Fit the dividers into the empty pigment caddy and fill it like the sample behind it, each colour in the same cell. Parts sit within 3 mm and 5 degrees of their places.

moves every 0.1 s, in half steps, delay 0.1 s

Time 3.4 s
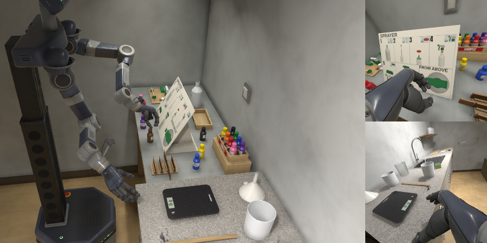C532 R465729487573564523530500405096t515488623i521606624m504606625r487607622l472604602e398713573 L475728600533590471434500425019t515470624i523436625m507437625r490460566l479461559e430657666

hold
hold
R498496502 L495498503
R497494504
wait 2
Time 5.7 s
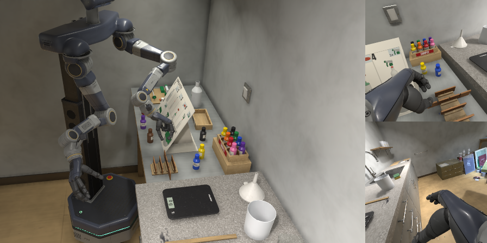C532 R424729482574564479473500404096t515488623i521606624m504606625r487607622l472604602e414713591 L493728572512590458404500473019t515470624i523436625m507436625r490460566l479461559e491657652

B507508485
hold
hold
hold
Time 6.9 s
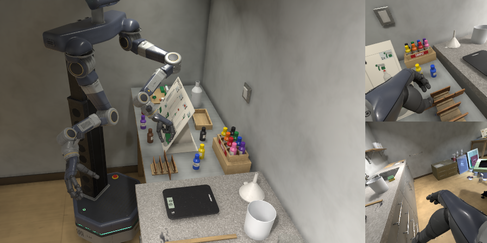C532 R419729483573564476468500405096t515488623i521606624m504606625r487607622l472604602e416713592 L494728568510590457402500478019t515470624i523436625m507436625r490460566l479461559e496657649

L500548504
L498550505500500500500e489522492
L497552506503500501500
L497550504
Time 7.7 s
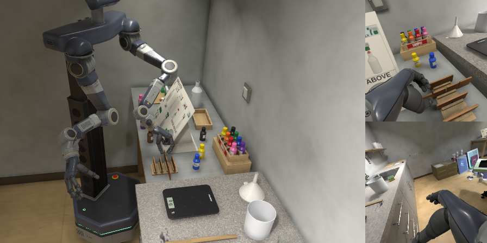C532 R420729483573564476468500405096t515488623i521606624m504606625r487607622l472604602e416714592 L494748569509591459402500478019t515470624i523436625m507436625r490460566l479461559e492668647

L499516503
hold
hold
Lt500496500i500503500m500504500
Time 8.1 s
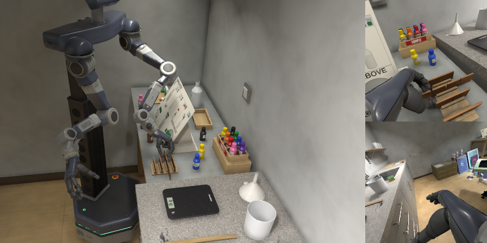C532 R420729483573564476468500405096t515488623i521606624m504606625r487607622l472604602e416713592 L494752569509591459402500478019t515470624i523436625m507436625r490460566l479461559e490670646

Lt500495500
Lt500495500i500504500m500504500
Lt500495500i500504500m500505500
Lt500495500i500504500
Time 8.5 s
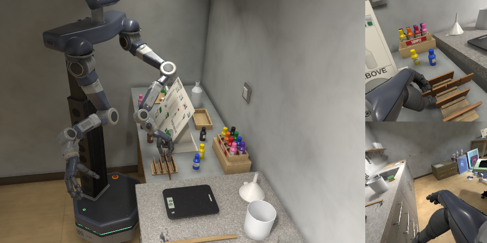C532 R420729483573564476468500405096t515488623i521606624m504606625r487607622l472604602e416713592 L494752569509591459402500478011t515466624i523439625m507441625r490460566l479461559e490670646

Li500504500m500505500
Lt500495500i500504500m500505500
Lt500495500i500504500m500505500
Lt500500499i500504500m499500500
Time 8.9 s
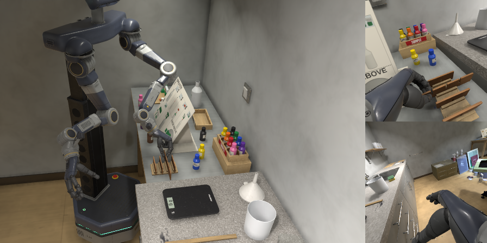C532 R420729483573564476468500405096t515488623i521606624m504606625r487607622l472604602e416713592 L494752569509591459402500478002t515462625i523444625m507445626r490460566l479461559e490670646

Lt500500499i500505500
Lt500493498i500501499m499504498r500500499
Lt501488497i499502499m500506498r500500497l500500497
Li499501499
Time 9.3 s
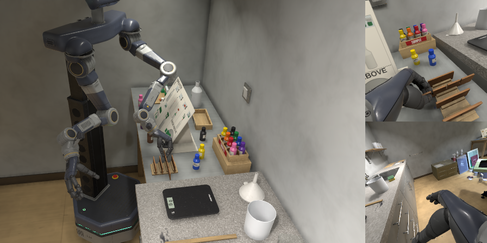C532 R420729483573564476468500405096t515488623i521606624m504606625r487607622l472604602e416713592 L494752569509591459402500478001t515462625i524446626m506446625r490460566l479461559e490670646

Li499503499r500500497
Lt501491497i499504498r500500497l501500498
Lr500500497l501499498
hold
L499496503r500500497l500500498
L499486503
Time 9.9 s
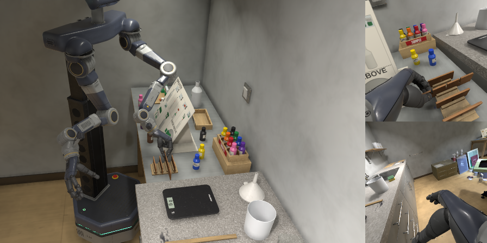C532 R420729483573564476468500405096t515488623i521606624m504606625r487607622l472604602e416713592 L494752569509591459402500478000t515460625i523445625m507446626r490460561l479460555e490670646

L499472503m499506497r500499498l500500498
L499456503
L499446503
L499450503r500499499l500499499e513472502
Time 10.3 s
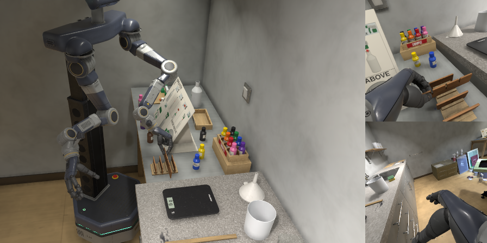C532 R420729483573564476468500405096t515488623i521606624m504606625r487607622l472604602e416713592 L494747569509591459402500478000t515460625i523445625m506446626r490460559l479460553e492667647

L499460503e509476500
L499476503e504488500
L499488503r499499499e502494499
hold
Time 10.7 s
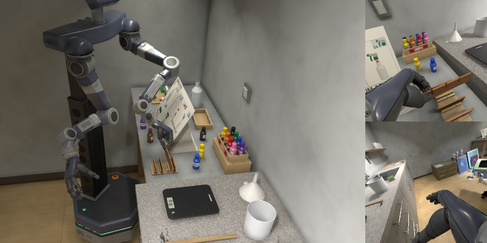C532 R420729483573564476468500405096t515488623i521606624m504606625r487607622l472604602e416713592 L494738569509591459402500478000t515460625i523445625m506446626r490459558l478459552e494663648

L499496503
hold
hold
hold
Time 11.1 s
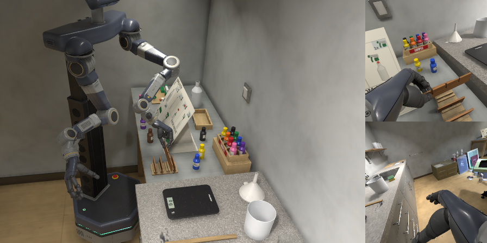C532 R420729483573564476468500405096t515488623i521606624m504606625r487607622l472604602e416713592 L494738569509591459402500478000t515460625i523445625m506446626r490458557l478459552e495662648

L505476513
L511452524499500498500
L517428536e531460536
L520412546497500499500e535444545
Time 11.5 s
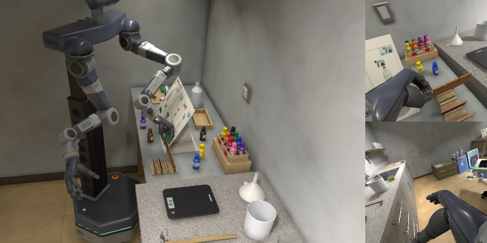C532 R420729483573564476468500405096t515488623i521606624m504606625r487607622l472604602e416713592 L495731573510590458402501478000t515460625i523445625m506446626r490458557l478459552e497660651

L522402549496498497500e535440552
L522402549e529442555
Re500496500 L524400549499500498500e524444557
Re500492500 L525402550498500496500t500492498i500503499e520446562
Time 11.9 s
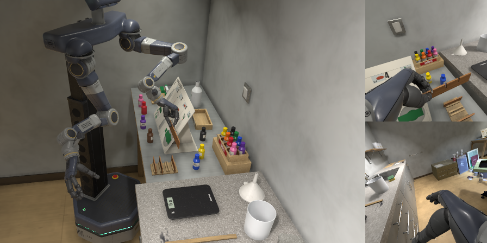C532 R420729483573564476468500405096t515488623i521606624m504606625r487607622l472604602e416714592 L500710583512589457403502477000t515460625i523445625m506446626r490458557l478459552e504647662

L525406555e514446565
L528412560499500498500e512446577
L535418570497500499500e507452594
L538430579e501460608
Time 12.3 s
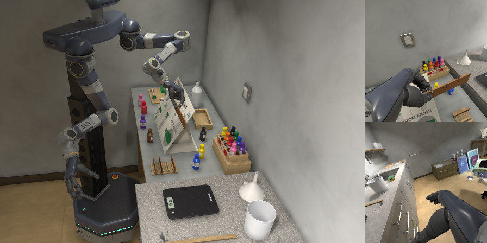C532 R420729483573564476468500405096t515488623i521606624m504606625r487607622l472604602e416713592 L507690595513589456403503477000t515461625i524445625m506446626r490458557l478459552e508635677

L544448590497500499500e492474616
L547466595497500499500e482486623
L548484599e471496629
L549500601496500502500e458506629
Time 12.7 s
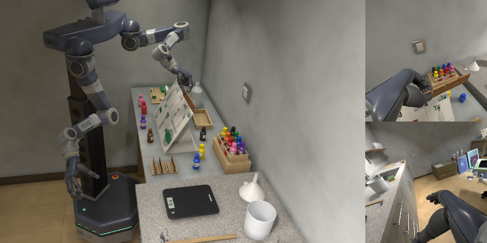C532 R420729483573564476468500405096t515488623i521606624m504606625r487607622l472604602e416713592 L517680614513588454403503477000t515461625i524445625m506446626r490458557l478459552e506629702

L548514599e450516622
L548526597498500501500e443522610
L546536594499500503500e438528601
L546542594499500503500e434528588
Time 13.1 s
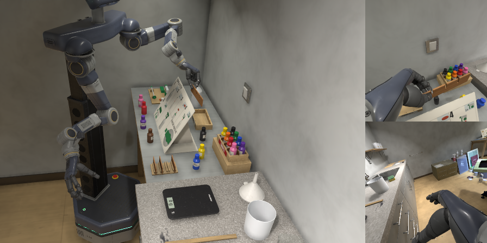C532 R420729483573564476468500405096t515488623i521606624m504606625r487607622l472604602e416713592 L528684635512587453403501478000t515461625i524445625m506446626r490458557l478459552e496632729

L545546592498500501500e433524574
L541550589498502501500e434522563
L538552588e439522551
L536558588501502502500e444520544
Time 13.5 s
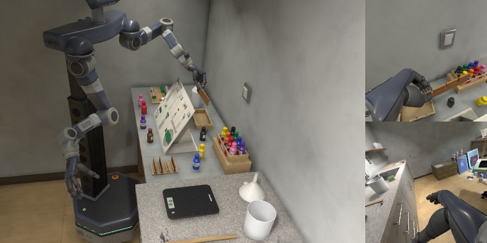C532 R420729483573564476468500405096t515488623i521606624m504606625r487607622l472604602e416713592 L538695655510587452402499479000t515461625i524445625m506446626r490458557l478459552e481637746

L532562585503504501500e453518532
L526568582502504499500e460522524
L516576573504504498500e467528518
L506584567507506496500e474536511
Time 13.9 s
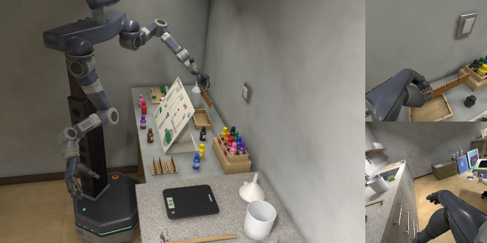C532 R420729483573564476468500405096t515488623i521606624m504606625r487607622l472604602e416713592 L544710673508588452402499481000t515461625i524445625m506447625r490458557l478459552e470641753

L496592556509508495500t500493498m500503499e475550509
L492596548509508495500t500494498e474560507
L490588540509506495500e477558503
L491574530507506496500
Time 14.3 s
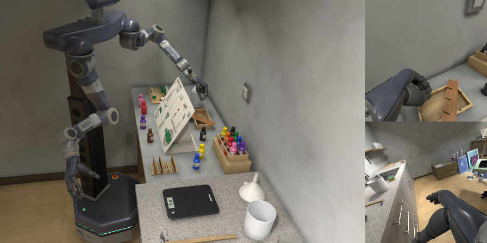C532 R420729483573564475468500405096t515488623i521606624m504606625r487607622l472604602e416713592 L544730685508590457401503487000t515456624i524447625m506448625r490458557l478459552e464652755

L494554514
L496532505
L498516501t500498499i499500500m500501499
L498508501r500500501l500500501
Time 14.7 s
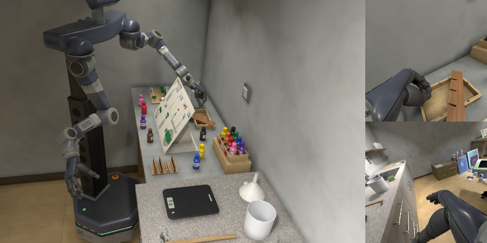C532 R420729483573564475468500405096t515488623i521606624m504606625r487607622l472604602e416713592 L543741688508591459401504490000t515456624i524447625m506448625r490458557l478459552e462660755

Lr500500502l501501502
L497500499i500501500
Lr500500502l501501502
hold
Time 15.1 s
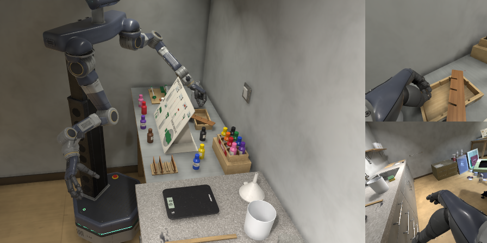C532 R420729483573564475468500405096t515488623i521606624m504606625r487607622l472604602e416713592 L543742688508591459401504490000t515457624i523446625m506448625r490458559l479460554e462661754

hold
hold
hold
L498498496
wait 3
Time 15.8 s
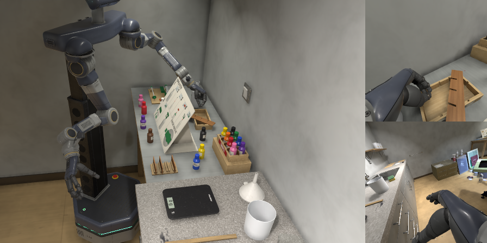C532 R420729483573564475468500405096t515488623i521606624m504606625r487607622l472604602e416713592 L543742688508591459401504490000t515457624i523446625m506448625r490458560l479460555e462662754

L514490506501496506500t500500499i500498500m500499500r500500501
L536484512502492512500t500512501i501488501m500487502r500500502l500500502
L551480514503488519500t500525501i501482501m501477501r500499503l500501504
L557476513506486520500t499529501i500480501m500474501r500500502l500501504
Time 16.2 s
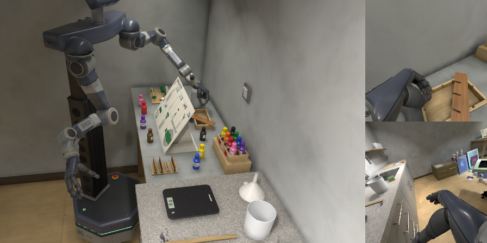C532 R420729483573564475468500405096t515488623i521606624m504606625r487607622l472604602e416713592 L547740689505592460401500487000t516459624i523444625m506446625r490458561l479460555e468655753

L551474502510482519500i500482500m500482500r500500502e572444452
L536480490515478519500m499491499e553474456
L518486479520476516500i500494499r500500502
L508490473523476513500r500501501
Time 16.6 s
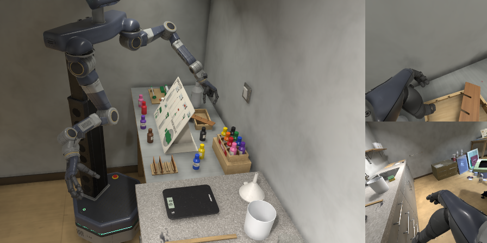C532 R420729483573564475468500405096t515488623i521606624m504606625r487607622l472604602e416713592 L558736690495595468406485471052t515487625i524420626m506420625r490458564l478461559e484642743

L501496468525476512500r500501501
L500498466524476510500r500501501
L496500463525476509500
L491504462525476509500
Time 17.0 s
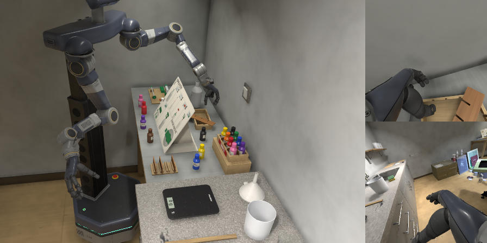C532 R420729483572564475468500405096t515488623i521606624m504606625r487607622l472604602e416713592 L559735683491598484414485451054t514488625i524419625m506419625r490459565l478461559e494640732

L486508457524474510500e544510417
L483514455522474511500e540514410
L478520451521474509500
L474528448519472510500
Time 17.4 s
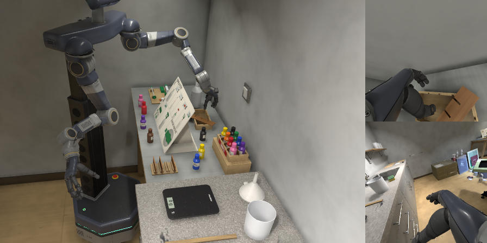C532 R420729483573564475468500405096t515488623i521606624m504606625r487607622l472604602e416714592 L556738674485599499427489433054t514488625i524419625m506419625r490459566l479461559e504642714

L469532446516472509500
L466534450515474508500
L476526463512480505500
L485516476506488503500
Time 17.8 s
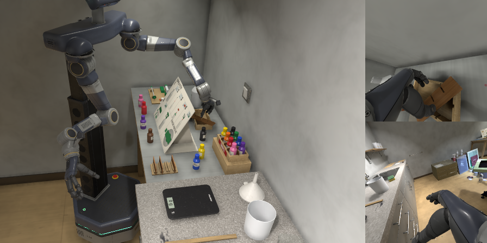C532 R420729483573564475468500405096t515488623i521606624m504606625r487607622l472604602e416714592 L550745663479597508442494419054t514488625i524419625m506419625r490459566l479461559e508651696

L490508490503494501500e501508472
L494504497
L497500499
L497500499
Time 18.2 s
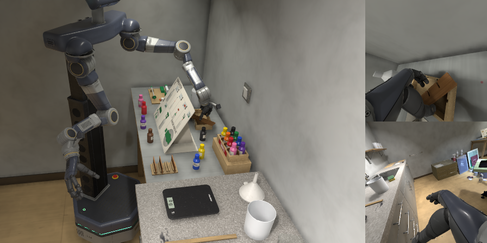C532 R420729483573564475468500405096t515488623i521606624m504606625r487607622l472604602e416714592 L548746661478597509446495416054t514488625i524419625m506419625r490460566l479461559e508653689

hold
hold
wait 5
L498516505501500502500
L498532505
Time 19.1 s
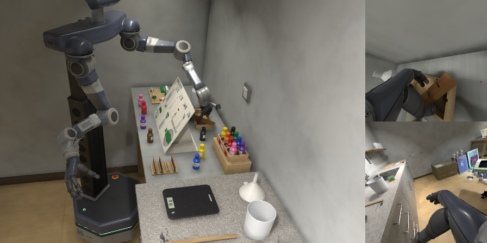C532 R420729483573564475468500405096t515488623i521606624m504606625r487607622l472604602e416714592 L548747661477597509446495416054t514488625i524419625m506419625r490460566l479461559e508654689

L497532504
L499522503
L499510503
hold
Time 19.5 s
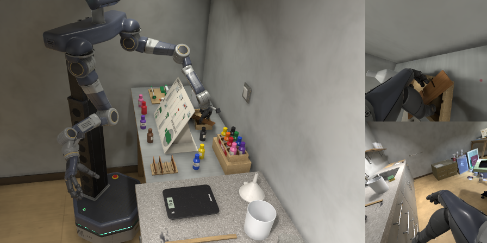C532 R420729483573564475468500405096t515488623i521606624m504606625r487607622l472604602e416714592 L548753662476597509446495416054t514488625i524419625m506419625r490459566l479461559e507658688

hold
Lt501496500i500504500m500504500
Lt501495500i500505500
Li500505500m500505500
Lt500496500i500505500m500504500
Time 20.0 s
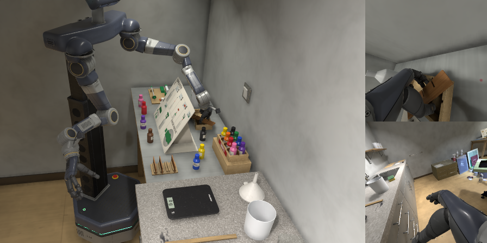C532 R420729483573564475468500405096t515488623i521606624m504606625r487607622l472604602e416714592 L548753662477597509446495416047t515484625i524422625m506422625r490459566l479461559e507658688

Lt500496500i500505500m500504500
Lt500496500i500505500m500504500
Lt500501500i500505500m500499500
Lt500496499i500501500m500501500
Lt500491498i500501499m500502499r500500497l501499498
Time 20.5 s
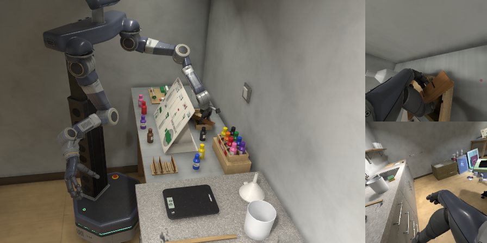C532 R420729483573564475468500405096t515488623i521606624m504606625r487607622l472604602e416714592 L548753662477597509446495416041t515483625i524428625m506425625r490460566l479461559e507658688

Li499501499
Lt500493499i499503499m500504499r500500497l501500497
Lt500497500r500500497l500500498
Lt500498500i500502500l500500498
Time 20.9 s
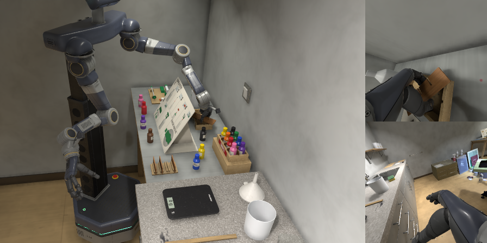C532 R420729483573564475468500405096t515488623i521606624m504606625r487607622l472604602e416714592 L548753662477597509446495416030t515475623i523430624m506429624r490460563l479460557e507658688

Lt500498500i500502500m500502500r500500497l500500498
Lt500497500r500500497l500499498
Li500502500m500502500l500499498
L497496504500498500500i500502500m500502500r500499498l500499498
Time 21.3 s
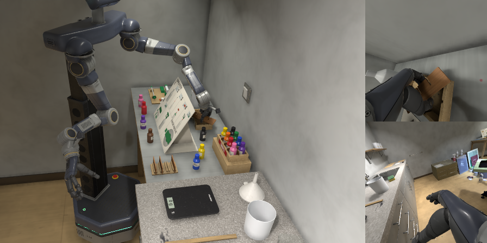C532 R420729483573564475468500405096t515488623i521606624m504606625r487607622l472604602e416714592 L548753662477597509446495416026t515473623i523432624m506431624r490460559l479460554e507658688

L494492506500492500500t500497499i500502500m500502500
L491492509500486500500i500503500m500502500r500499499
L489496513500482500500r500499499
L488500516500480500500t500498500
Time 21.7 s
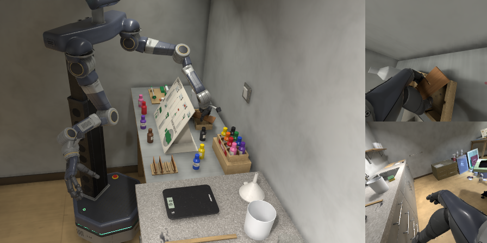C532 R420729483573564475468500405096t515488623i521606624m504606625r487607622l472604602e416714592 L547752663476597508452495413021t516470623i523434624m506433624r490459558l478459552e507658688

L487500514500482500500i500501500m500501500
L487498514500482500500i500501500e499500503
L487498514500480500500t500499500m500502500e499500503
L488498516500480500500t500498500i500502500e500502504
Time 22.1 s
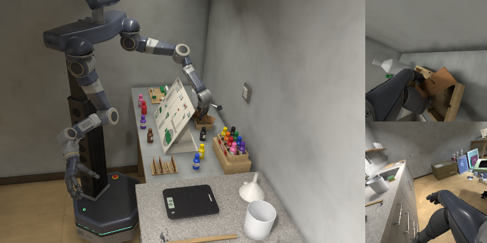C532 R420729483573564475468500405096t515488623i521606624m504606625r487607622l472604602e416713592 L545752666475597504465495406018t516468623i523436624m506434624r490458557l478459552e507659690

L487500514500480500500
L491502512500484500500m500501500
L493506508500490500500t500499500
L496504505500494500500t500504501i500496501m500497501r500500502l500500501
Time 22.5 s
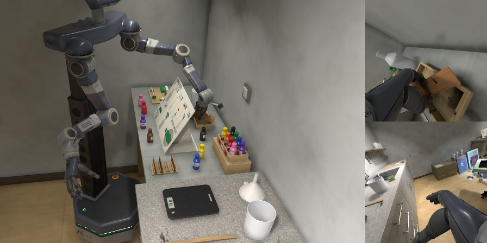C532 R420729483573564475468500405096t515488623i521606624m504606625r487607622l472604602e416714592 L543753668475597501478495403015t516467623i523437624m506436624r490458557l478459552e507660692

L496500502t499514501i501487501m500488501l500500503
Lt499520501i501482501m500483501r500500505l501503505
Lt499517501i500485500m500486501r500501504l501502506
Lt500510500i500492500
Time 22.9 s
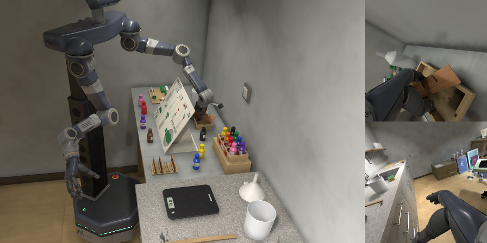C532 R420729483573564475468500405096t515488623i521606624m504606625r487607622l472604602e416714592 L542753668475597500479495402043t515481624i524423626m506423625r490458561l479461556e507660692

Lr500500502l500500502
Lr500500502
hold
Lr500500502
Lr500501502
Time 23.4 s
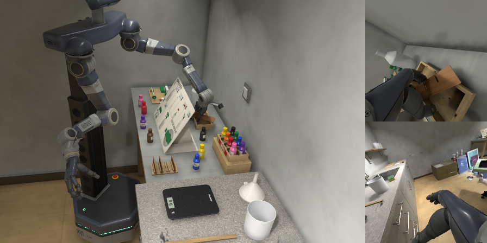C532 R420729483573564475468500405096t515488623i521606624m504606625r487607622l472604602e416714592 L542753668475597500479495402054t515488624i524418626m506419626r490459565l479461559e507660692

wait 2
L498508501
L498516501t500502501i500498500m500498500
L497512504500506496500
L500502509500510491500t500502500
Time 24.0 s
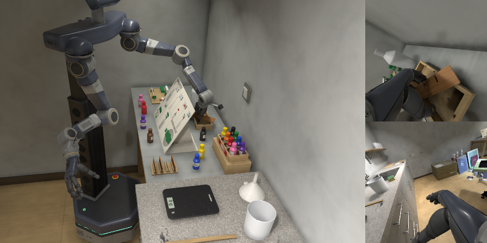C532 R420729483573564475468500405096t515488623i521606624m504606625r487607622l472604602e416714592 L542755668475597500479495402055t515488624i524418626m506418626r490460566l479461559e506662691

L502496512500512491500
L501496511500512491500
L503494505500512491500
L507490501500512491500
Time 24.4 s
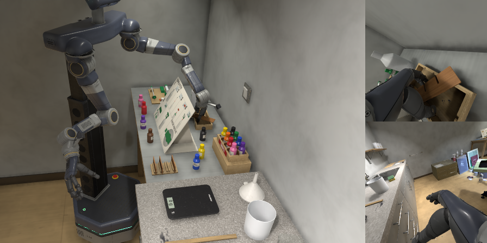C532 R420729483573564475468500405096t515488623i521606624m504606625r487607622l472604602e416714592 L543755670481598502471496404058t515490624i524417626m506417626r490460566l479461559e506660695

L512488498500512491500
L513488495500512491500e502484499
L512488493500510491500e503486494
L510490493500508491500
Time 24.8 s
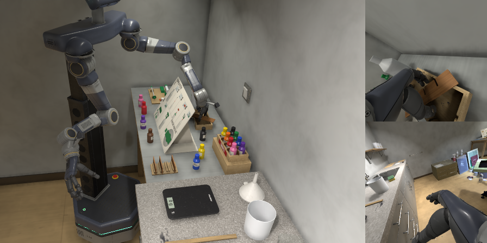C532 R420729483573564475468500405096t515488623i521606624m504606625r487607622l472604602e416713592 L546753670488599503462498408058t515490624i524417626m506417626r490460566l479461559e507657696

L504494495
L502496499499502498500
hold
hold
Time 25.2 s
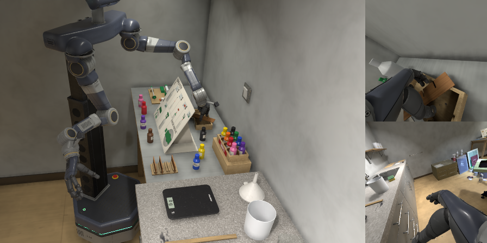C532 R420729483573564475468500405096t515488623i521606624m504606625r487607622l472604602e416713592 L548752669492600504458500409058t515490624i524417626m506417626r490460566l479461559e507655696

hold
L498500501t500494500i500505500m500505500
hold
L498500501m500506500
Lt500496500i500505500m500506500
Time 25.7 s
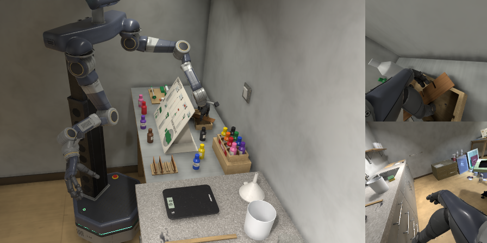C532 R420729483573564475468500405096t515488623i521606624m504606625r487607622l472604602e416713592 L548752669492600503458500409050t515486624i524421626m506421626r490460566l479461559e507655696

Lt500496500i500505500m500506500
Li500506500m500506500
Lt500496500i500506500m500506500
Lt500501500i500506500m500501499
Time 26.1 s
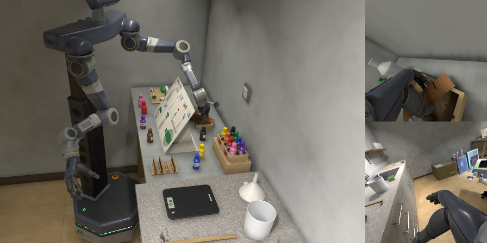C532 R420729483573564475468500405096t515488623i521606624m504606625r487607622l472604602e416713592 L548752669492600503458500409042t515483624i524426626m506427626r490460566l479461559e507656696

Lt500497500i500501500m500502499
Lt501492499i499502499m500504498r500500498l500499499
Lt501490499r500500497l501500497
Li500504499m500505499l501499497
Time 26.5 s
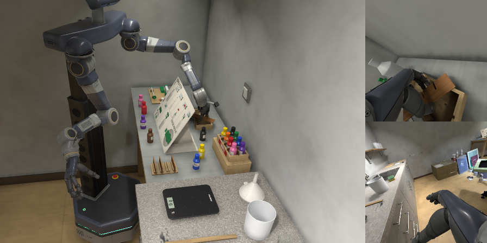C532 R420729483573564475468500405096t515488623i521606624m504606625r487607622l472604602e416713592 L548752669492600503458500409040t515483624i524428626m506428625r490460565l479461559e507656696

Lr500500497
Lr500500497l500500498
Lt500492499l500500498
Lr500500497l500500498
hold
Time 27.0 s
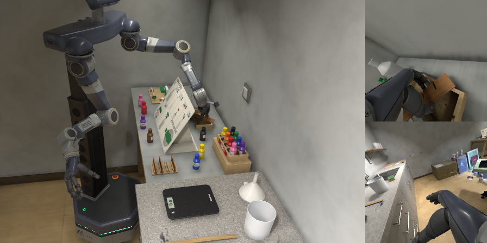C532 R420729483573564475468500405096t515488623i521606624m504606625r487607622l472604602e416713592 L548752669492600503458500409040t515483624i524428625m506428625r491460561l479461555e507656696

L496496502500498500500m500504499r499499498l500499498
L492494502500494500500
L490494503500490500500
L488496502500488500500t500491499r500499499l500499499
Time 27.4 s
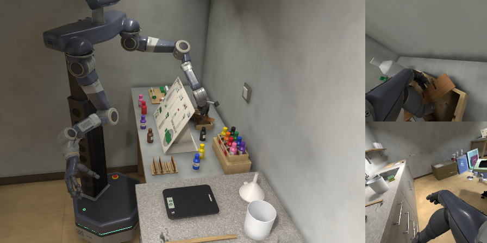C532 R420729483573564475468500405096t515488623i521606624m504606625r487607622l472604602e416713592 L547752669492600503461500408040t515483624i524428625m506428625r490459559l479460553e507655696

L486498503500486500500
L487500500500486500500
L488500502500484500500
L488498502500486500500
